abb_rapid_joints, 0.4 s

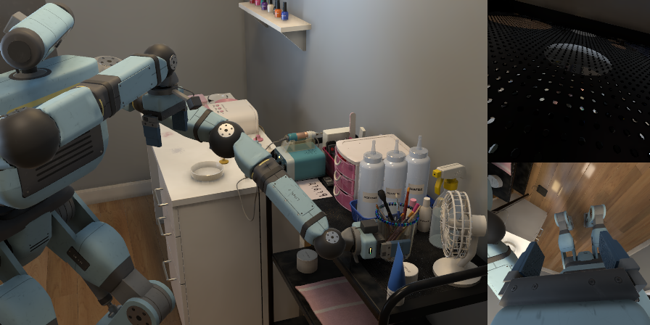R joints 107 10 -85 105 -72 93 -84, 429 58 339, 0 0 -100, 0 -100 0, 94. L joints 74 3 -121 24 6 -61 -58, 932 292 55, 80 60 0, -60 80 0, 87. Torso joints 246. Camera 1199 -919 840, -45 78 -43, 87 48 -4
T_ROB_R: MoveAbsJ [106.9,10.4,-85.4,104.7,-71.9,93.0,-84.4], vmax, fine, tool0;
T_ROB_R: g_MoveTo 94.0;
T_ROB_L: MoveAbsJ [73.6,3.1,-120.8,24.0,6.4,-60.9,-58.1], vmax, fine, tool0;
T_ROB_L: g_MoveTo 87.2;
Set_torso [245.9];

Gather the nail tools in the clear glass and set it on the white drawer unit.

T_ROB_R: MoveAbsJ [107.0,10.3,-85.3,104.8,-71.9,93.0,-84.3], vmax, fine, tool0;
T_ROB_L: MoveAbsJ [75.1,4.6,-120.5,27.4,6.5,-62.4,-58.6], vmax, fine, tool0;
T_ROB_L: g_MoveTo 77.3;
